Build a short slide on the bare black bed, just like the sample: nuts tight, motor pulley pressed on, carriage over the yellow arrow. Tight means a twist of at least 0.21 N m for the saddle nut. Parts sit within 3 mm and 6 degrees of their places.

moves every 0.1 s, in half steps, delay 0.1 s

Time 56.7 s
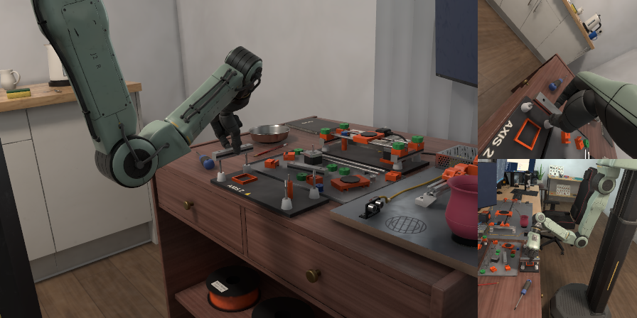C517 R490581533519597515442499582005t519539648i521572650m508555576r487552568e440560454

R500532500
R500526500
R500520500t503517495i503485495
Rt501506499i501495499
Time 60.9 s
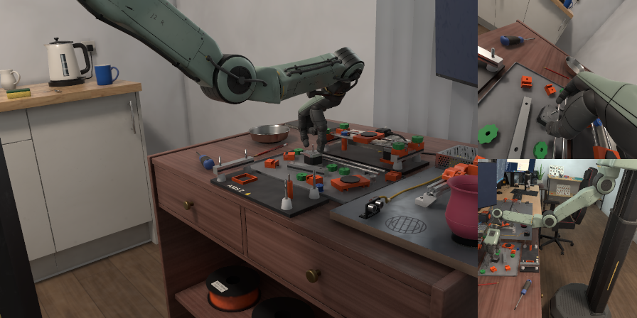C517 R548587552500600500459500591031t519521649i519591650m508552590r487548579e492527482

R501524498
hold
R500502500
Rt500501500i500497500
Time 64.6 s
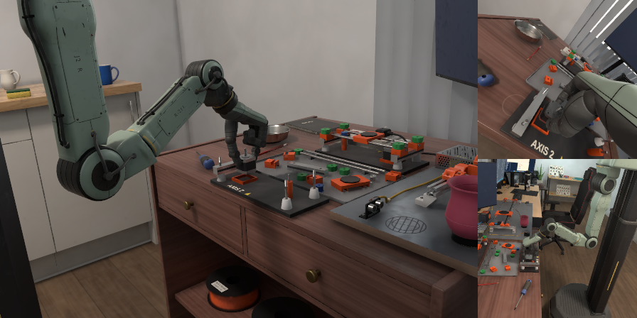C517 R499585524500600501580499559021t521527649i521582650m508554576r487552568e425561442

hold
R500500500499498502500
hold
hold
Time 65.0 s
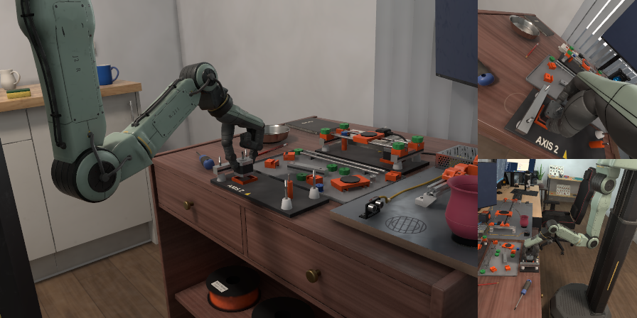C517 R498586523501600500582500557021t521527649i521582650m508554576r487552568e424561441

R501500498498496499500
R503502499498492499500
R501502498
hold
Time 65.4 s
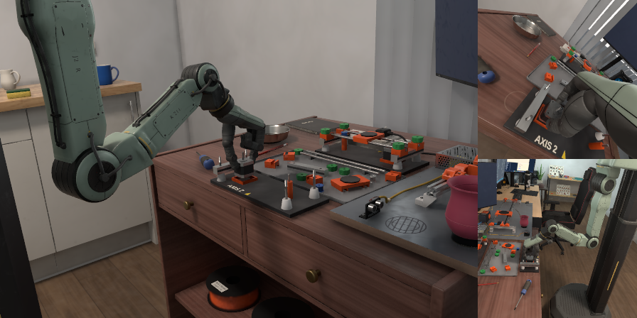C517 R498587523501600499580500559021t521527649i521582650m508554576r487552568e424561441

hold
hold
R503500499501500506500
R507500500502500516500
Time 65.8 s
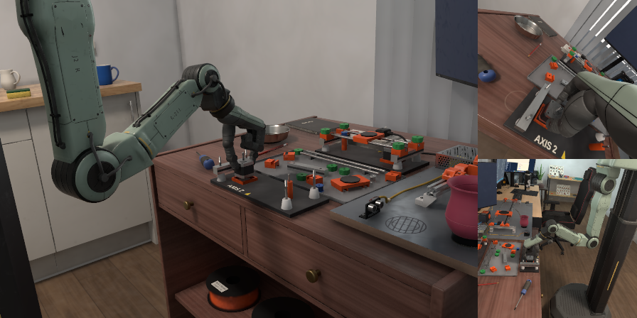C517 R498587523500600499580500560021t521527649i521582650m508554576r487552568e424561441

R510502500504500519500
R507504500503500517500
R504506498
R504502498
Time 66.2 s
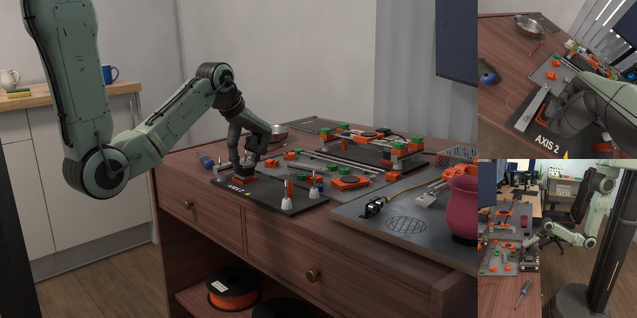C517 R499588523488599501579509560021t521527649i521582650m508554576r487552568e428561444

R500500500499500494500
R496500502497500486500
R492504502497500483500
R492506502498500484500
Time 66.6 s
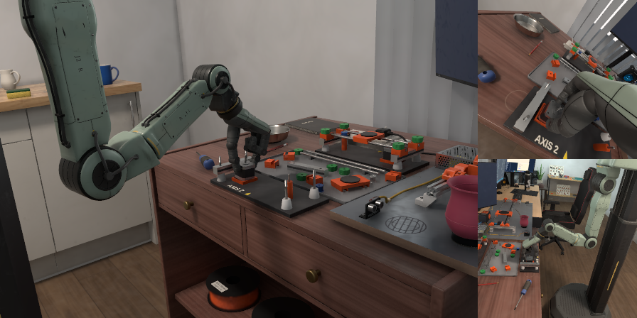C517 R499589523494600500580505560022t522527649i521582650m508554576r487552568e427561443

R493506500498500489500
R496506499499500494500t502529492
R498506499t500515497i501486497
Rt501500500i500499500
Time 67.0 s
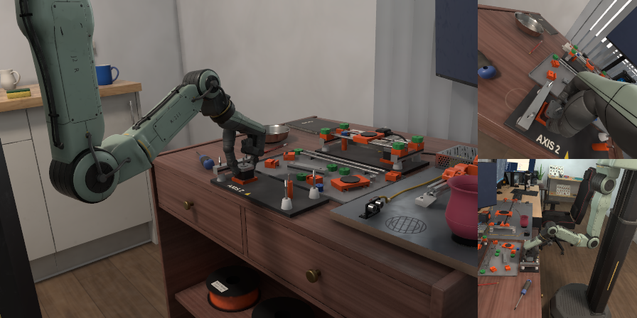C517 R498590523501600499580500560022t521527649i521582650m508554576r487552568e424561440

R500500500t500499500i500501500
hold
Rt500499500i500500499
Ri500501500
Rt500496500i500505500m500500501r500500501
Rt499495500i499507500m500499506r500498505
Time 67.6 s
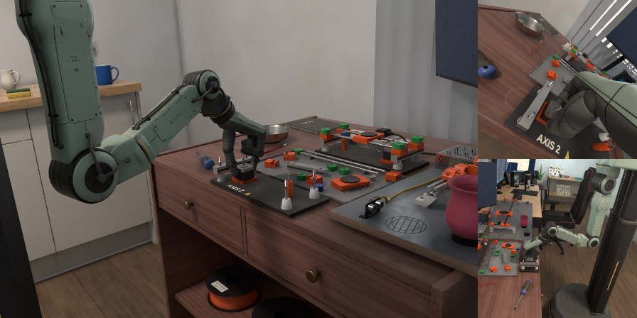C517 R498590523501600499580500560026t521524649i521585650m508554576r487552568e424561440

Rt499496500i499505500m500499507r500497508
Rt499500500m500500507r500497508
Rt499502500m500500507r500499506
Rm500500506r500499504
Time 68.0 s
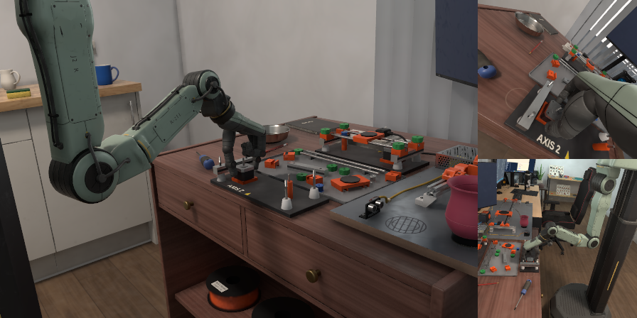C517 R498591523501600499580500560032t520521649i520590650m508553583r487549576e424561440

Rm500499505r500500503
hold
Ri500499500
R500490500
